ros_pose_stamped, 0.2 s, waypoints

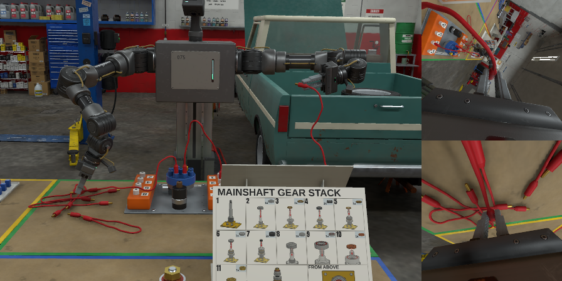R 491 -445 67, 3 -42 -91, 100 8 0, 15. L 492 402 484, 19 -95 -24, 32 -17 93, 15. Base. Camera 2073 -22 697, -96 5 -26, 4 100 2
right_pose: {position: {x: 0.4915, y: -0.4454, z: 0.0672}, orientation: {x: 0.664, y: 0.717, z: -0.146, w: 0.157}}
right_gripper: {position: 0.0154}
left_pose: {position: {x: 0.4915, y: 0.4021, z: 0.4837}, orientation: {x: 0.764, y: 0.187, z: -0.028, w: 0.617}}
left_gripper: {position: 0.0152}
base: {forward: 0.0000, left: 0.0000, turn_left: 0.000}

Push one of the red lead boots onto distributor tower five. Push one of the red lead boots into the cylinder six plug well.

right_pose: {position: {x: 0.4915, y: -0.4455, z: 0.0673}, orientation: {x: 0.664, y: 0.717, z: -0.145, w: 0.157}}
right_gripper: {position: 0.0000}
left_pose: {position: {x: 0.4914, y: 0.4020, z: 0.4838}, orientation: {x: 0.764, y: 0.187, z: -0.028, w: 0.617}}
left_gripper: {position: 0.0000}
